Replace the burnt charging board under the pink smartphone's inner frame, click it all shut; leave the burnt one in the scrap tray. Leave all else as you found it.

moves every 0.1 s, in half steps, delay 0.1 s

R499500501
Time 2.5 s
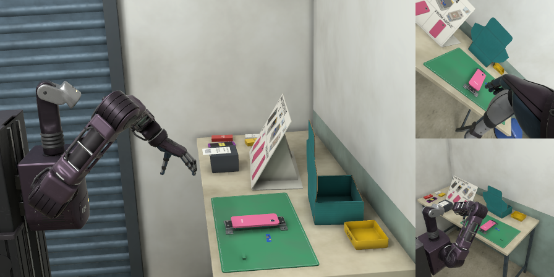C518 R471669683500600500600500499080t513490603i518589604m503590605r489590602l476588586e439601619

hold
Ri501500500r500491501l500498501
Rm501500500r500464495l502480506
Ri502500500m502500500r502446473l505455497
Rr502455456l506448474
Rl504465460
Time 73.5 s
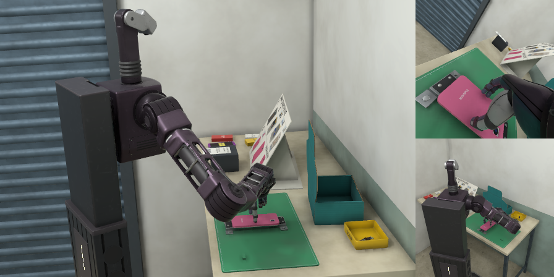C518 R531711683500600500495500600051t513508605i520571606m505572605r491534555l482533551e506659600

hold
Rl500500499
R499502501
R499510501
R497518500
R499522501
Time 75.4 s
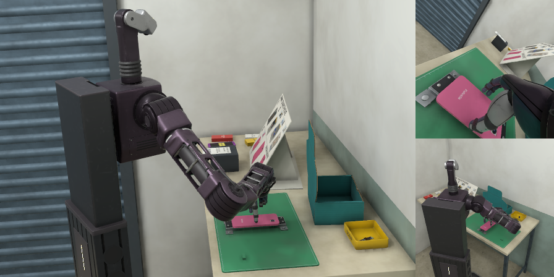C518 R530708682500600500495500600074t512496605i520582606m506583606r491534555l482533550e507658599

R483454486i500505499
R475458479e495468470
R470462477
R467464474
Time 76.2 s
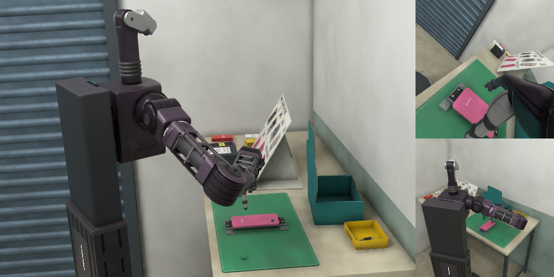C518 R520692672500600500495500600080t513489603i520590604m506590605r491534555l482533550e506637586

R477476484
R486486492
hold
hold
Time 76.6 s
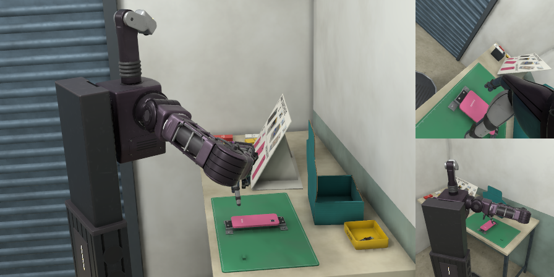C518 R516687669500600500495500600080t513489603i520590604m506590605r491534555l482533550e507627583

hold
hold
hold
hold
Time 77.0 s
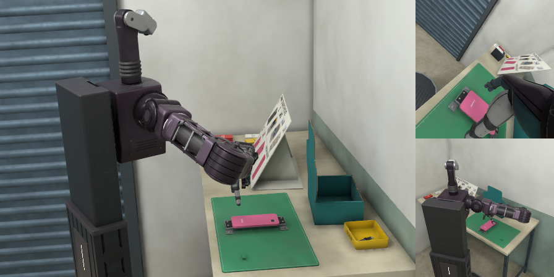C518 R516687669500600500495500600080t513489603i520590604m506590605r491534555l482533550e507627583

hold
hold
hold
hold
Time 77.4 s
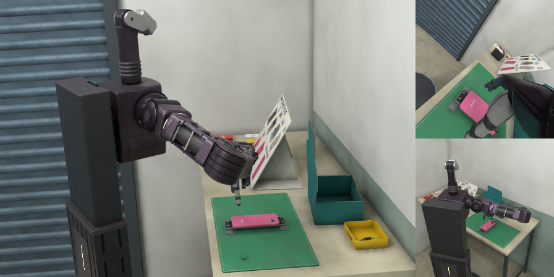C518 R516687669500600500495500600080t513489603i520590604m506590605r491534555l482533550e507627583

done
